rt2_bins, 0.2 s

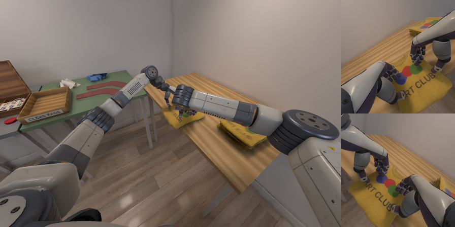R 601 96 57, 13 21 -97, 92 -40 4, 38, tips 15 20 124, 21 73 125, 4 73 125, -13 74 121, -28 76 109. L 667 172 58, -15 -18 -97, -65 76 -4, 38, tips 15 -20 124, 21 -73 125, 4 -74 126, -13 -74 122, -28 -76 109. Base. Head 17 40. Camera 131 25 455, 73 23 -64, 30 -96 0

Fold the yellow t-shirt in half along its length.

0 127 130 128 127 126 128 133 128 123 128 128 132 128 128 133 128 128 133 128 128 133 128 127 130 128 127 126 128 134 128 133 128 128 123 128 128 123 128 128 123 127 128 123 128 128 128 128 128 128
